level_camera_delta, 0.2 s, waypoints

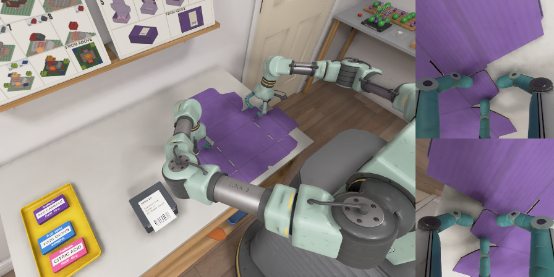R 250 819 775, -13 99 -11, -79 -17 -59, 44, tips 0 -30 133, 26 15 132, -26 15 132. L -22 819 571, 14 98 10, -79 17 -59, 44, tips 0 31 132, 26 -15 133, -26 -15 133. Base. Camera 1624, 2 80 59, 100 -2 0

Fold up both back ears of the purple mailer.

R500503499500500500501t500500500i500500500m500500500 L501503500500500500499t500500500i500500500m500500500 B500500500
